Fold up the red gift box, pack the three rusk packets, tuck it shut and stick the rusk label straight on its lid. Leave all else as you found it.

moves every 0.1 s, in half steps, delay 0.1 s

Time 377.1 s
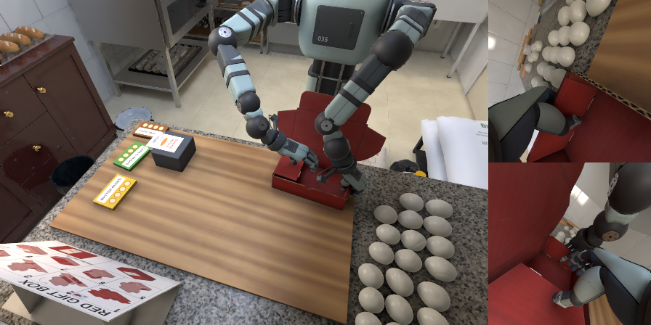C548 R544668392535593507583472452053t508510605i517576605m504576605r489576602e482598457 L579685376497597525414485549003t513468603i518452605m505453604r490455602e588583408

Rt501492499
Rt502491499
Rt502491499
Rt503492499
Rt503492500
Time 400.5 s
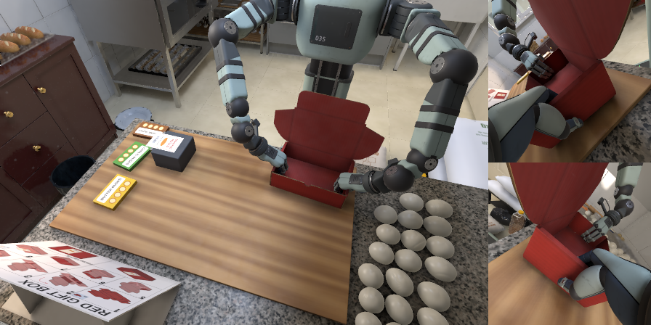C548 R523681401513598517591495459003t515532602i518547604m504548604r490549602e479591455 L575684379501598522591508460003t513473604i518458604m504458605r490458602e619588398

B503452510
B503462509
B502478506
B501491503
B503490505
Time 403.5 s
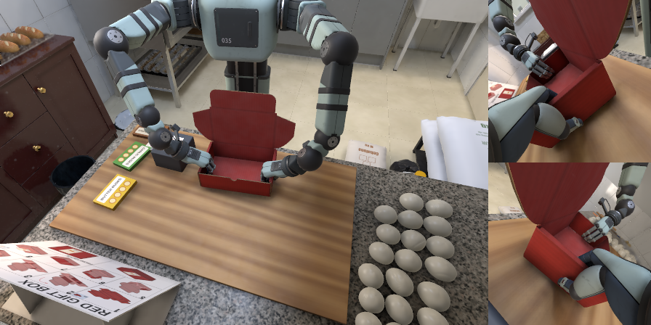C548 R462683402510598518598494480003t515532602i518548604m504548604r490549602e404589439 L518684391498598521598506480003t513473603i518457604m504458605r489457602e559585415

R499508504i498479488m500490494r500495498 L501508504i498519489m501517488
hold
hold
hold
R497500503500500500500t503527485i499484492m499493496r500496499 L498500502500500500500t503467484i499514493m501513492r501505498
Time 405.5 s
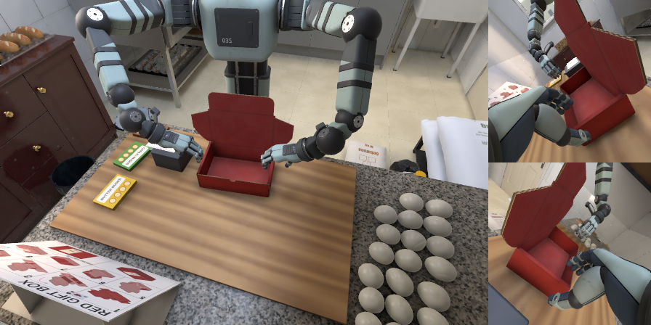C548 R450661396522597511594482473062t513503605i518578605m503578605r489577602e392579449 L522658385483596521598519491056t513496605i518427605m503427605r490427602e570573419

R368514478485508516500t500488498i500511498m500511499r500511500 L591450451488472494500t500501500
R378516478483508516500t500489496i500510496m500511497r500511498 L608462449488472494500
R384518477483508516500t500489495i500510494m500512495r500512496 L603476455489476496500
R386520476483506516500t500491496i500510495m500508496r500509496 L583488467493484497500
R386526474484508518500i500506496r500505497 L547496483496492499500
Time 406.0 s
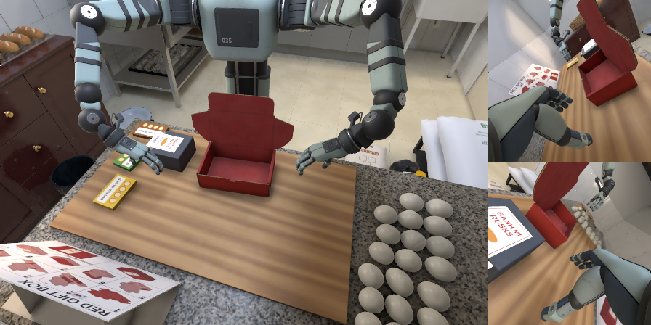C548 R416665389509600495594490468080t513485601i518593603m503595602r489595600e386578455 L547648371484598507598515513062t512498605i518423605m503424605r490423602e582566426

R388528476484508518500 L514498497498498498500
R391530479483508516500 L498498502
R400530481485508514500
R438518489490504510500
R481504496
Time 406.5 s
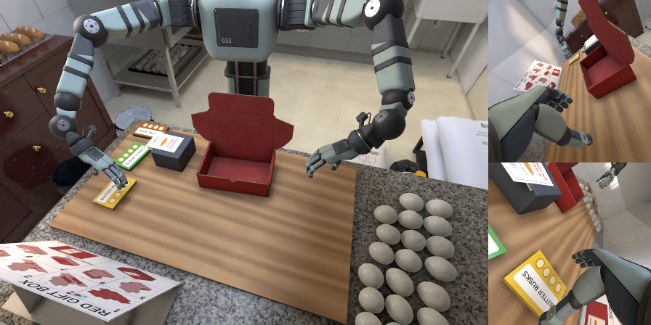C548 R386673383493598482593499462080t513481599i518597600m503598601r489598598e385586456 L550647369485599506598514515062t512498605i518423605m503424605r490423602e584567427

hold
hold
hold
hold
hold
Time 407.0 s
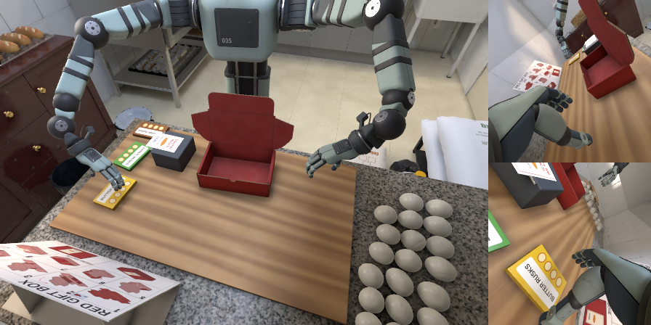C548 R385673382492598481593500462080t513481599i518597600m503598601r489598598e385587455 L550647369485599506598514515062t512498605i518423605m503424605r490423602e584567427

L501498504
hold
L501498504
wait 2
R506522501t500503501i500497502m500497502r500497502
R512546499500498500500t500508503m500498501
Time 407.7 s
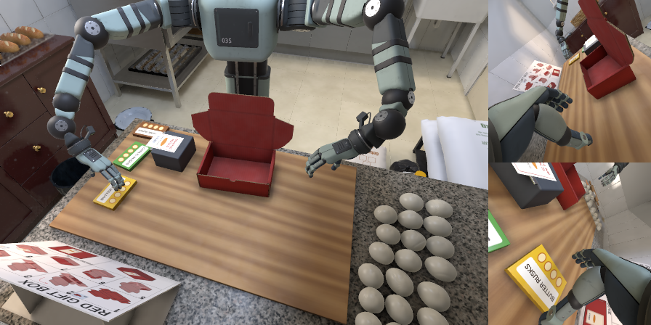C548 R386675382492598481593500462080t513482599i518597600m503597601r489597598e385589455 L550647370485599506598514515062t512498605i518423605m503424605r490423602e584567428

R511552502t500502501i500499501m500499501r500499501
R504544501498498500500t500503501i500498501m500499500r500499500
R502538502t500510503i500493502m500496501
R501532504t500499499i500499500m500499500
R501518504t500505501i500496501m500497501
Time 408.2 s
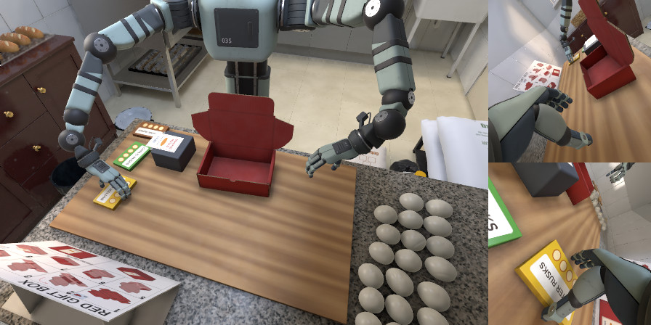C548 R387686382492598480593500464080t512490602i518591602m503594602r489595599e388598452 L550647369485599506598514515062t512498605i518423605m503424605r490423602e584567428

Rt500494498i500504499m500501500
hold
Ri500503499
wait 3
R501498504
hold
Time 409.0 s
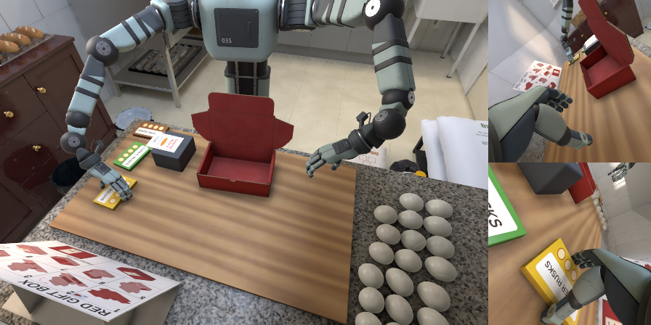C548 R387688382492598480593500464080t512485601i518594601m503594602r489595599e389600452 L550647370485599506598514515062t512498605i518423605m503424605r490423602e584567428

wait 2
Rt500503502i500497502m500497502r500498502
Rt500506503i500494503m500494503r500494503
Rt500509504i500491504m500491503r500491503
Rt500511503i500489503m500489502r500489502
Ri500490501m500489500r500489500
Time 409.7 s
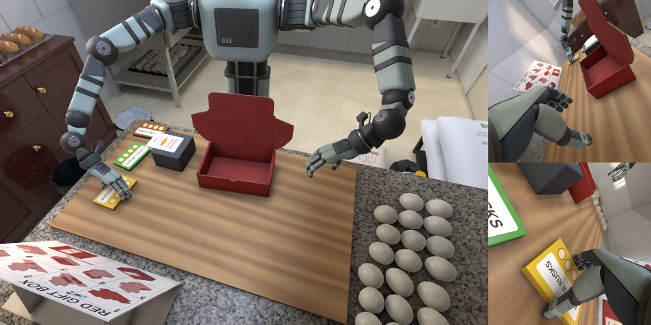C548 R387688382492598480593500464080t512491604i518587605m503586605r489586602e389600452 L550647370485599506598514515062t512498605i518423605m503424605r490423602e584567428

Rt500499500i500497501m500499500r500494500
Rt500503501i500497501m500502500r501500500
Rt500509502i500497501m500502500r500499500
Rt500514503i500494501m500499500r500499500
Rt500512503r500499500
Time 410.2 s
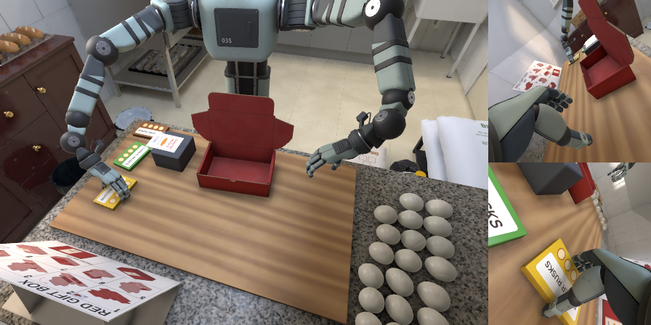C548 R387688382493598480593500464080t513492604i518585605m503585605r489584602e389600452 L550647370485599506598514515062t512498605i518423605m503424605r490423602e584567428

Rt499513503i500490501m500494500r500497501
hold
Rm500495500r500497501
Ri500492501m500497500r500499500
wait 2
R500496502
R500492502
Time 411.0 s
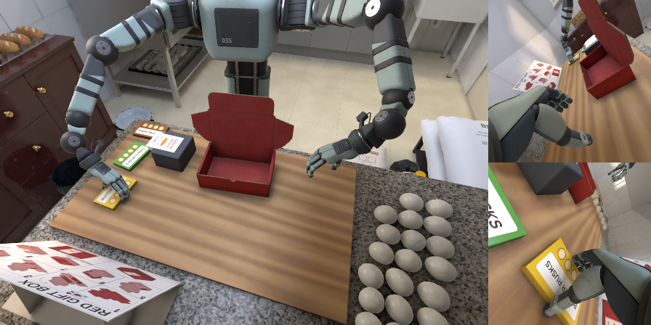C548 R387688382492598480593500464080t512491604i518584605m503584605r489584602e389600452 L550647370485599506598514515062t512498605i518423605m503424605r490423602e584567428

R500480502
R501460504
R509448504502498500500
R522446505508496498500
R551446507509496496500e502452498
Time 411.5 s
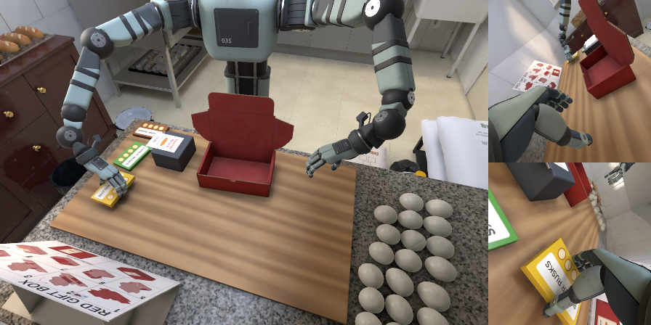C548 R388681382493598481593500464079t512492604i518584605m503584605r489584602e387593453 L550647369485599506598514515062t512498605i518423605m503424605r490423602e584567428

R587444511511494495500e503446497
R618444515512494497500
R639446516512494497500
R646454519514494497500
R646462519514492497500
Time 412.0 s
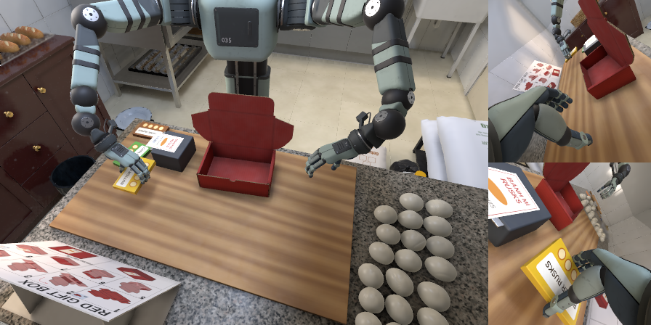C548 R413667385496599490595500469079t512492604i518584604m503584605r489584602e389577452 L550647370485599506598514515062t512498605i518423605m503424605r490423602e584567427

R637474517511492495500
R626486515511494495500e544498466
R622490516509496496500e546504465
R620492516509496496500e551504464
R622492516509494496500t500513503m500496501r500497501e557506463
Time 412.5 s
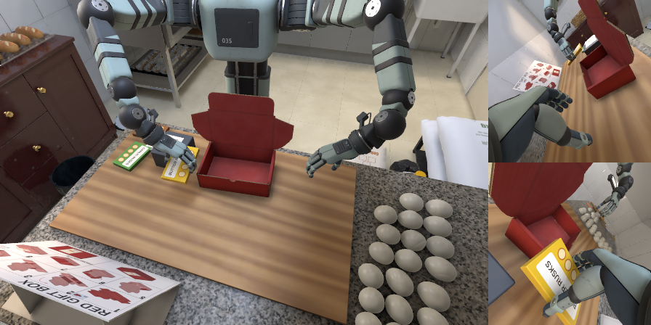C548 R450661388500600501597501474079t512492604i518584604m503584605r489584602e400572444 L550647369485599506598514515062t512498605i518423605m503424605r490423602e584567428

R622494516509494496500e565510461 L499498504
R622494516510496498500e573514461
R624496515510496498500m500496500r500499500
R597498513505496497500
R545498508502498498500
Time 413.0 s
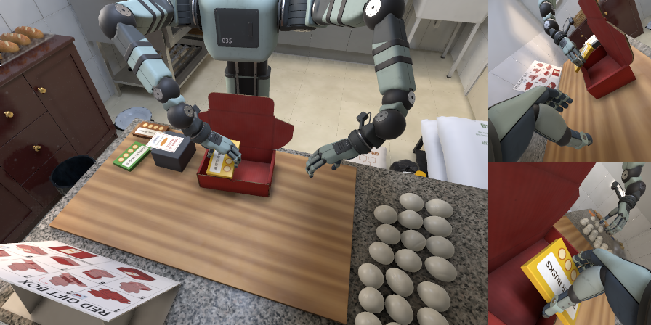C548 R484660392502599511598501479079t512491604i518584604m503584606r489584602e418573434 L550647370485599506598514515062t512498605i518423605m503424605r490423602e584567428

hold
hold
hold
hold
hold
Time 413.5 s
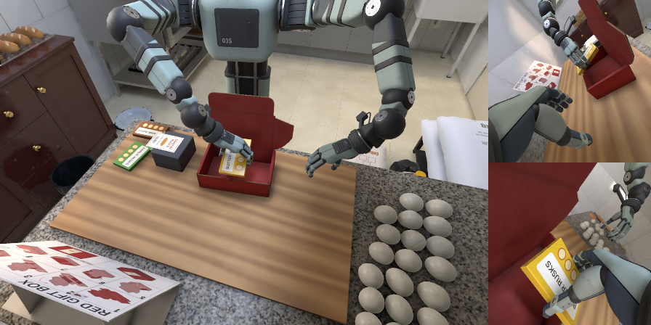C548 R489659393503599512598500480079t512492604i518584604m503584605r489584602e421574433 L550647370485599506598514515062t512498605i518423605m503424605r490423602e584567428

hold
R498500500
hold
hold
hold
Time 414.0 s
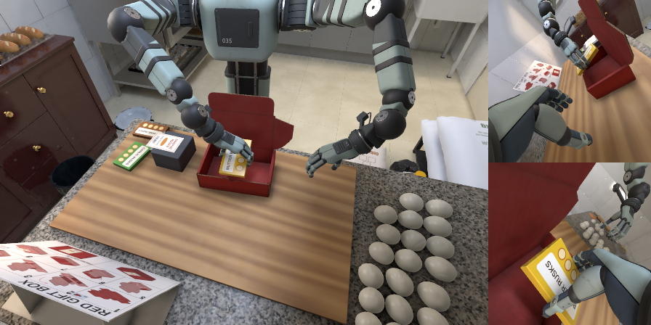C548 R489660393503599512598500480079t512492604i518584604m503584605r489584602e421574433 L550647370485599506598514515062t512498605i518423605m503424605r490423602e584567428

R499518523
R501540541
R499560531
R497572513
R499572504
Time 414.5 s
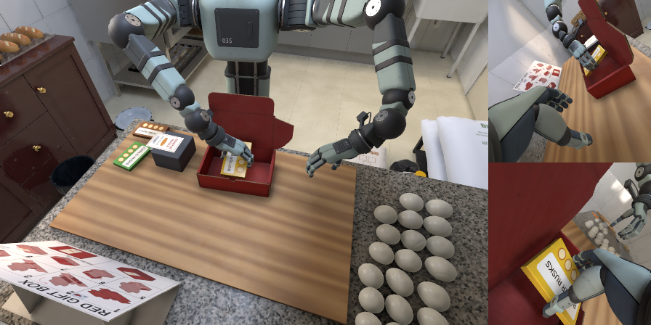C548 R490670398502599512598500480079t512492604i518584604m503584605r489584602e421578433 L550647370485599506598514515062t512498605i518423605m503424605r490423602e584567428

R500566502
R500552502
R499538504
R497526505
R497520505
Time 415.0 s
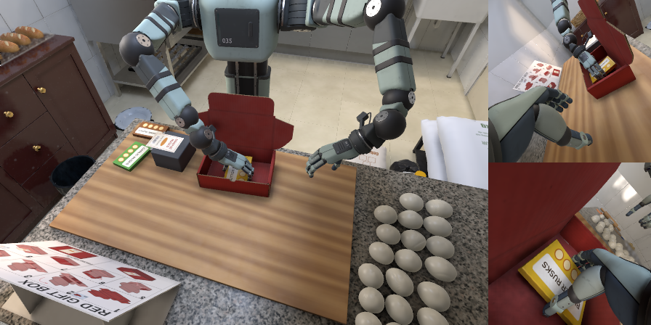C548 R490685398502599512598500480079t513492604i518584605m503584605r489584602e425590431 L550647370485599506598514515062t512498605i518423605m503424605r490423602e584567428

R499510504t500512503r500497501
hold
R498500502
hold
Rt500509502i500494501m500497500r500499500
Rt500503501i500498500m500499500
Rt500499500i500501500m500501500r500501500
hold
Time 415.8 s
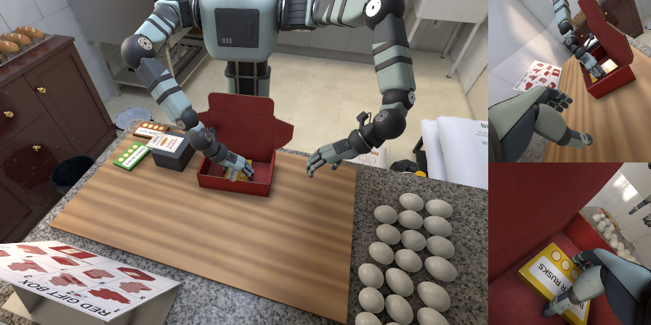C548 R490687398502599511598500480080t513491604i518583605m503584605r489584602e425591431 L550647370485599506598514515062t512498605i518423605m503424605r490423602e584567428

Ri500501500m500502500r500502500
Rt500499500i500501500
Rt500497499i500503500m500504500r500503500
Rt500493496i500507499m500510499r500507498
Rt500491495i500511496m500515496r500510496
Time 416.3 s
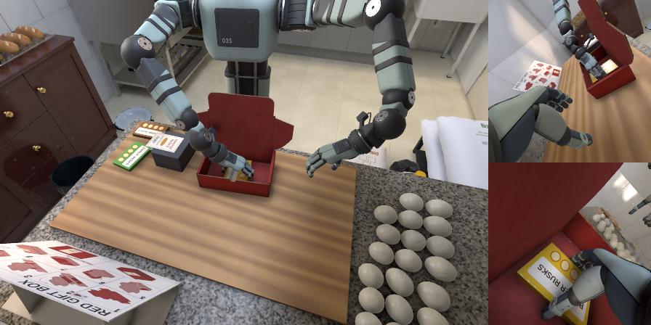C548 R490687398503599512598500480080t513486602i518588604m503588605r489588602e425591431 L550647370485599506598514515062t512498605i518423605m503424605r490423602e584567428

Ri500509495m500514494r500510496
Rt500497498m500506496
Rm500500499
hold
Rt500501500
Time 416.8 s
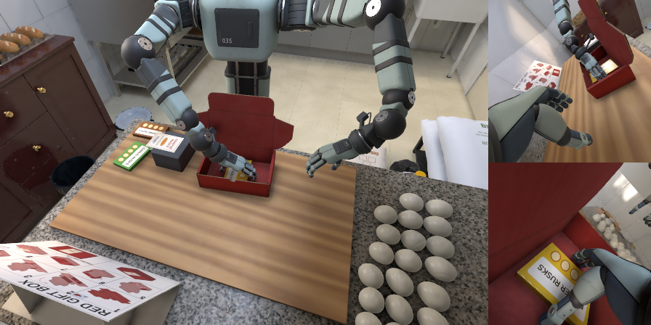C548 R490687399502599512598500480080t513481599i518597599m503599600r489598598e425591431 L550647370485599506598514515062t512498605i518423605m503424605r490423602e584567428

Rm500499500
hold
R498494502
R498478502e492494502
R498458500
R498430500
R495408495
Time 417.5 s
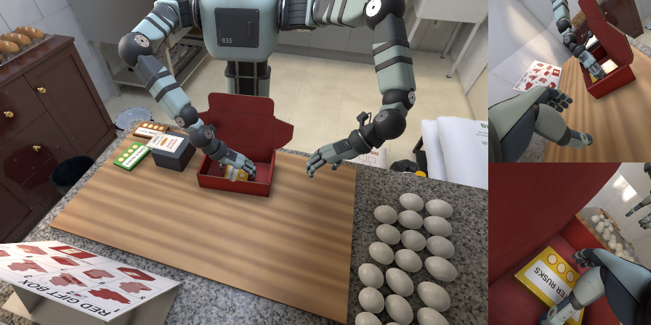C548 R490681398502599512598500480080t513481599i518597599m503598600r489598598e422586431 L550647370485599506598514515062t512498605i518423605m503424605r490423602e584567428

R480400474
R459410456
R439444458496504501500
R418482473492508502500
R391502490493508504500e440496526
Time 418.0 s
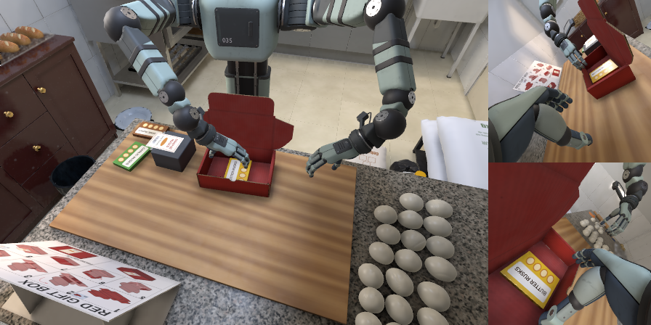C548 R482660390502599510598500478080t513481599i518597599m503598600r489598598e418574434 L551647370485599506598514515062t512498605i518423605m503424605r490423602e584567428

R367504501491508504500e421496540
R352504515491508504500
R348504526489508505500
R359502538489510505500
R369500548489510505500
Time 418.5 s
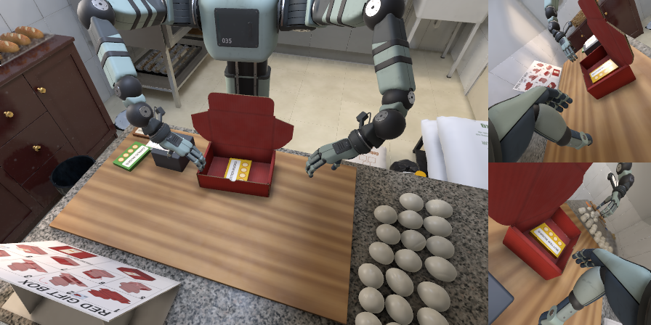C548 R446661391499600501596501471080t513481599i518597599m503598600r489598598e397571447 L550647370485599506598514515062t512498605i518423605m503424605r490423602e584567428

R374496561489510505500e424494591
R377492573489510505500e427500604
R381492580489512505500
R387492583489512505500
R400494574489510507500
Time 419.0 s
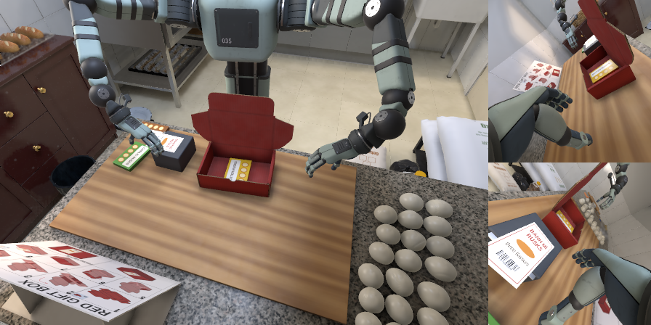C548 R409660410495599489592500460080t513481599i518597599m503598600r489598598e373570482 L550647370485599506598514515062t512498605i518423605m503424605r490423602e584567428

R417506562489510507500
R435548547493508504500
R451584536495506503500
R469564519
R489522507
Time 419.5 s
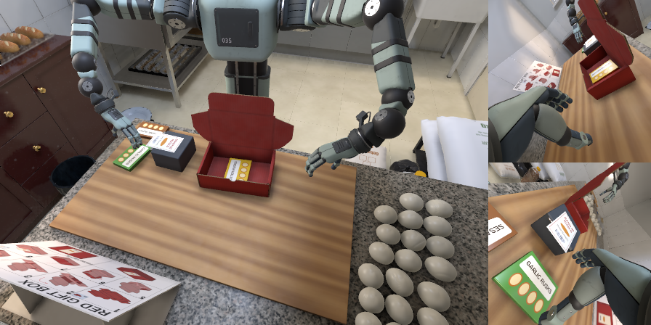C548 R392670423491598482589499454080t513481599i518597599m503598600r489598598e369579496 L550647370485599506598514515062t512498605i518423605m503424605r490423602e584567428

hold
R503496503
hold
hold
R504524499t500503502i500497502m500497502r501497501
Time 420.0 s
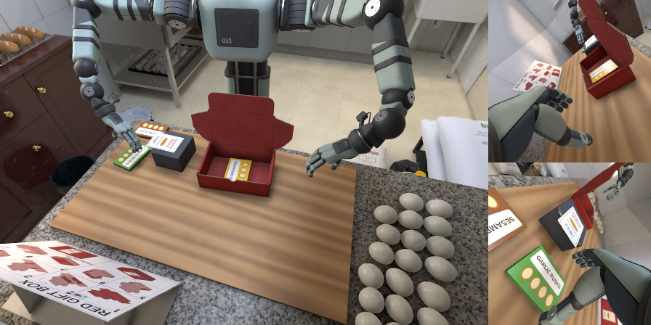C548 R390673424490598481588500453080t513481599i518597599m503598600r489598598e368580496 L550647370485599506598514515062t512498605i518423605m503424605r490423602e584567428

R509548496500498500500t500502501i500499500m500499500
R510552498t500507502i499497501m500498500
R506544499500498500500t500502500i500498501m500498501
R502538502i500499501m500499501
R503532503t500503501i500498501m500499501
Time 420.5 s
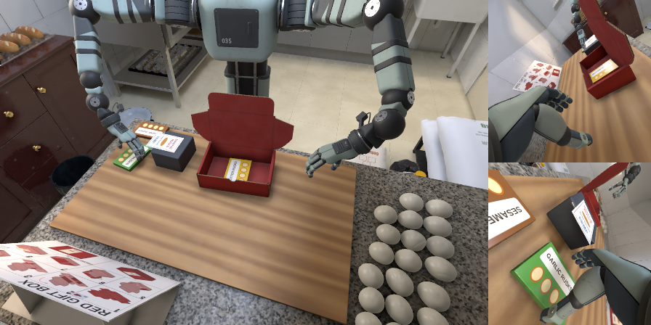C548 R391683423490598482589500454080t513486601i518595600m503596601r490595599e370582487 L550647369485599506598514515062t512498605i518423605m503424605r490423602e584567428

R503518503t500498500i500501500
Rt500499500i500501500
Rt500502501i500498501m500499501
R500498502t500501500i500499500m500501500
Ri500498501m500500501r500499501
Rt500502502i500496503m500496503r500495503
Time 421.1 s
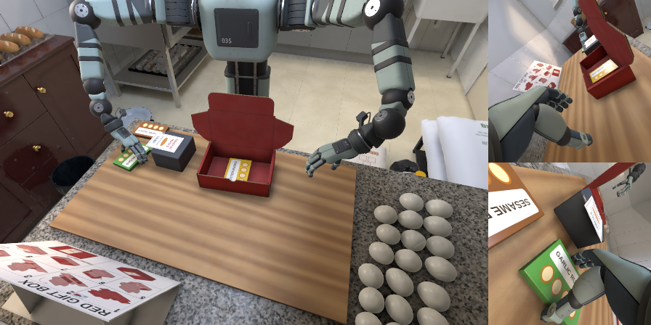C548 R392688423490598482589500455080t513487601i518593602m503595602r490595599e370584484 L550647370485599506598514515062t512498605i518423605m503424605r490423602e584567428

Rt500506503i500493504m500492503r500492503
Rt500509503i500490503m500489502r500489502
Rt500511502i500488502m500489501r500489501
Rt500497499i500497501m500489500r500489500
Rt500498499i500497501m500501500r500499500
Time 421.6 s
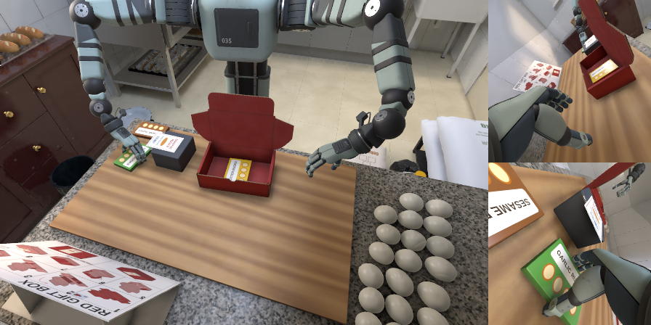C548 R392688423491598481589500455079t513493604i518585605m503584605r490584602e370584484 L550647370485599506598514515062t512498605i518423605m503424605r490423602e584567428

R498500502500500500500t499504501i500497501m500502500r500499500
Rt499513503i500494502m500503500r500499500
Rt500511503i500493502m500499500
Rt500513503i500487501m500493500
Rr500497501
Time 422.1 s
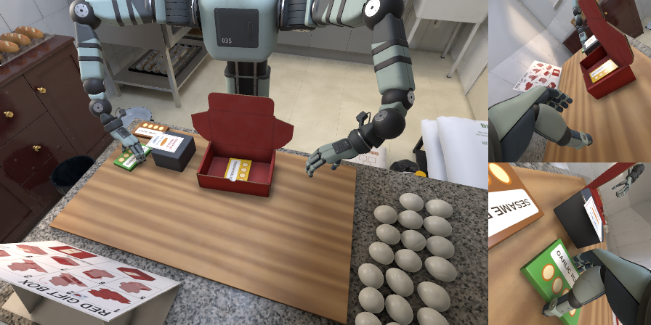C548 R392688423491598481589500455080t513492604i517585605m503584605r490583602e370585484 L550647370485599506598514515062t512498605i518423605m503424605r490423602e584567428

Rr500496501
Ri500491501
Rr500497500
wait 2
R500500502
R498496502
R498482502
R500462502
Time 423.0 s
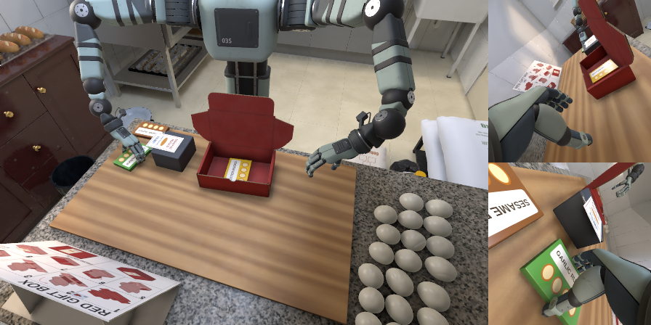C548 R391687423491598482589500455078t513491604i517582605m503582605r490582602e370584485 L550647370485599506598514515062t512498605i518423605m503424605r490423602e584567428

R500438502e493480541
R500422502
R501410504
R504410499502498500500
R519438485506496499500
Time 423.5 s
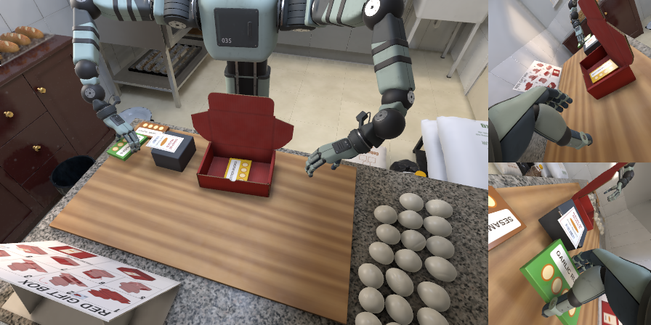C548 R392671423491598481589500455078t513491604i517582605m503582605r490582602e368580496 L550647370485599506598514515062t512498605i518423605m503424605r490423602e584567428

R542472468510492498500
R574490447512490497500
R601494428511490495500
R621494420511490495500
R632494419511490495500e564498375
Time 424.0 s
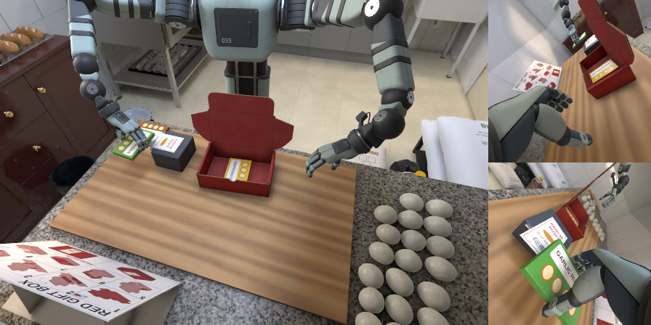C548 R406663412494599489592501461078t513491604i517582605m503582605r490582602e374570478 L550647370485599506598514515062t512498605i518423605m503424605r490423602e584567427

R633494425511490495500
R625494437509492494500
R617492453507492494500
R614492468507492496500
R613492481507492496500
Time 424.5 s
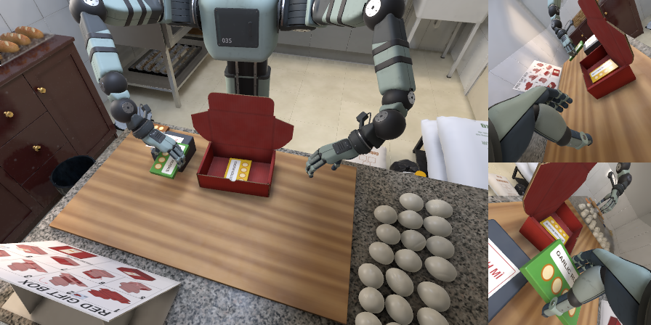C548 R440662393499600499595501470078t513491604i517582605m503582605r490582602e393570450 L550647369485599506598514515062t512498605i518423605m503424605r490423602e584567428

R614494489507492496500
R618494498509494496500e570516454
R621494508509494496500e567518460
R622492516507492496500e570514466
R615494519508492498500t499512503r500496501e571514470
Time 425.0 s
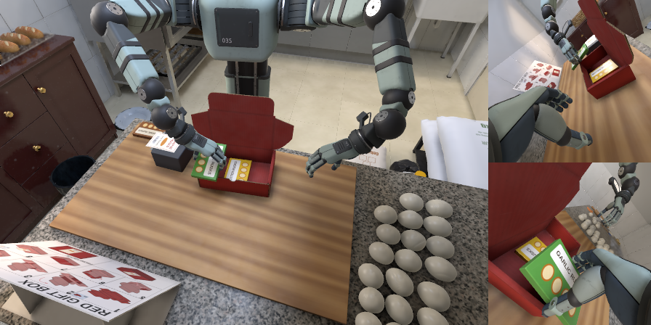C548 R472660390502600508597500476078t513491604i517582605m503582605r490582602e411573437 L550647370485599506598514515062t512498605i518423605m503424605r490423602e584567428

R571496515
hold
Rm500497500r500498500
R495498503500500498500
R499500506
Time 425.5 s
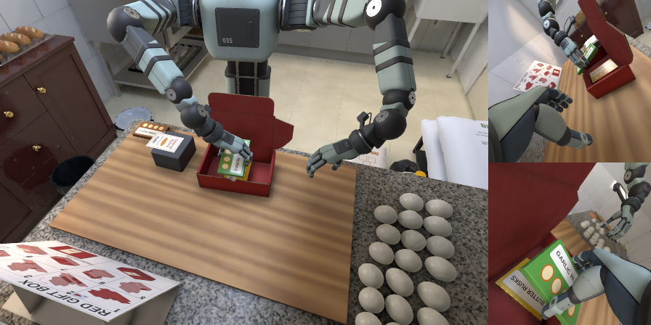C548 R489660393502599512598501480079t513490603i517582605m503582605r490582602e421574433 L551647370485599506598514515062t512498605i518423605m503424605r490423602e584567428

R503516522
R506534536
R503552530
R499564513
R499562504
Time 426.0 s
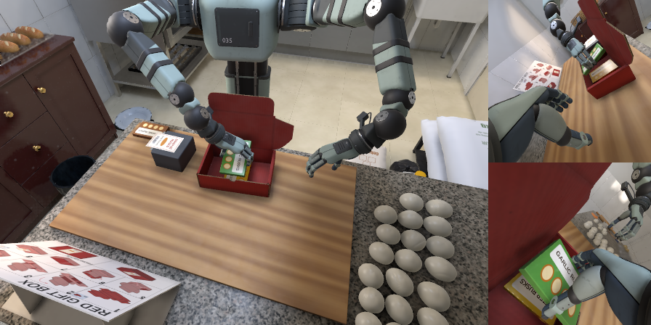C548 R490667398502599512598500480079t513490603i517582605m503582605r490582602e420578433 L551647370485599506598514515062t512498605i518423605m503424605r490423602e584567428

R501554504
R499542504
R499534504
R498524502
R498516502t500512503r500497501
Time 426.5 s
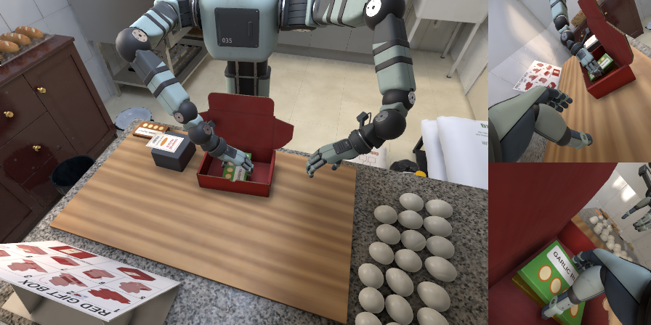C548 R490681398502599512598500480079t513490603i517582605m503582605r490582602e423588431 L550647370485599506598514515062t512498605i518423605m503424605r490423602e584567428

R498508502
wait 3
Rt500506502i500496501m500498501r500499500
Rt500499500i500501500m500500501r501500500
Rm500501500r500501500
Rr500501500
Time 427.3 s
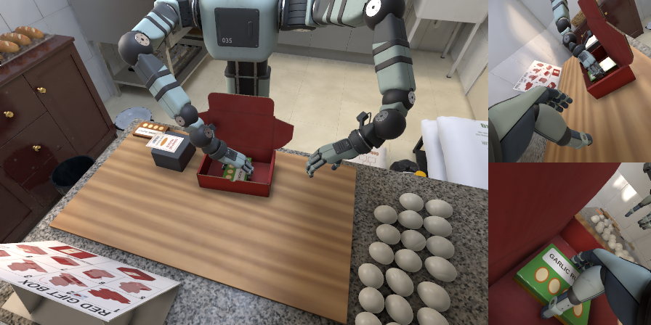C548 R490683398502599512598500480080t513488603i517583605m503583606r490582602e424589431 L550647370485599506598514515062t512498605i518423605m503424605r490423602e584567428

Rt499500500i500501500m500501499r500501500
Rt500499500i500501500m500502500r500502500
Rt500495497i500505499m500505500r500505500
R498498502t500492495i500511496m500511497r500511497
Rt498491494i500513494m501513495r500513495
Rt498495497
Rt500499500
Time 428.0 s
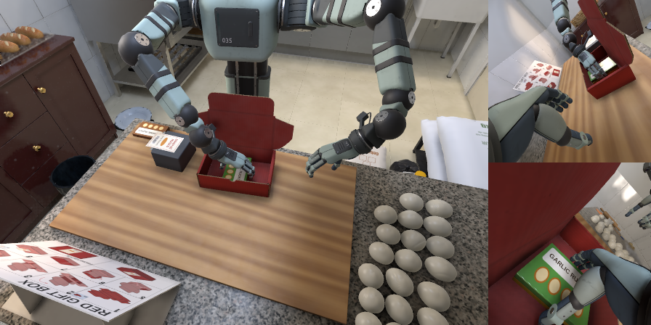C548 R490683398502599512598500480080t512480598i518594601m503595602r490595599e424589431 L550647370485599506598514515062t512498605i518423605m503424605r490423602e584567428

Rt503502501i500501499
R498498502t501503501
hold
R498484502
R498460500
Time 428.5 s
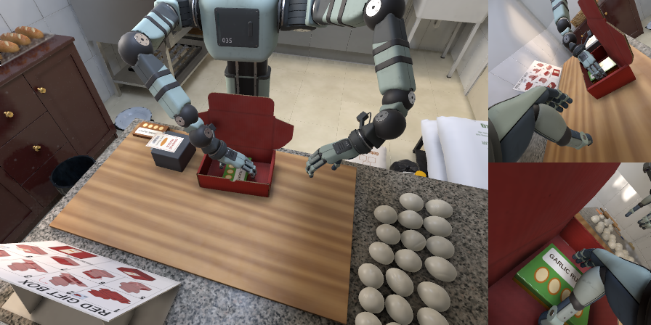C548 R490683398502599512598500480080t513482599i518597599m504598600r490598598e424589431 L550647370485599506598514515062t512498605i518423605m503424605r490423602e584567428

R495434495
R486412485e480448511
R473408471500502498500
R458422460498504498500
R441436458497510497500
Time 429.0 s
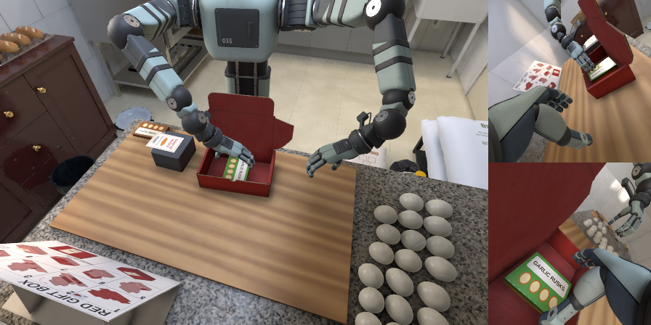C548 R487665395503599512598500479080t513482599i518597599m504598600r490598597e419578433 L551647370485599506598514515062t512498605i518423605m503424605r490423602e584567428

R426450470497518495500
R406458484494522493500
R388464496494522493500
R371470508494520493500e409494561
R354476518494520493500e404500577
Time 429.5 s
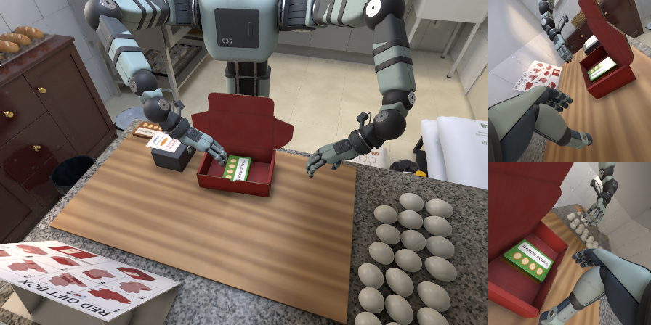C548 R462651387510599506592493462080t513482599i518597599m504598600r490598597e397570447 L550647370485599506598514515062t512498605i518423605m503424605r490423602e584567428

R336482528496522493500e407502590
R324488539496522493500e414510601
R358494536497516495500
R433498521
R485498505500502500500
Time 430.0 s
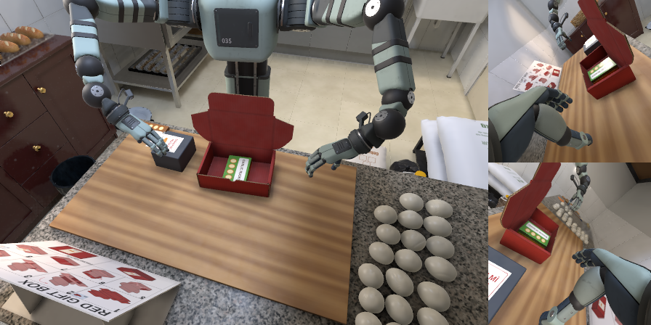C548 R422648395517599499584485447080t513482599i518597599m504598600r490598597e379571468 L550647370485599506598514515062t512498605i518423605m503424605r490423602e584567428

hold
hold
B498504499
B493515495
B487530489
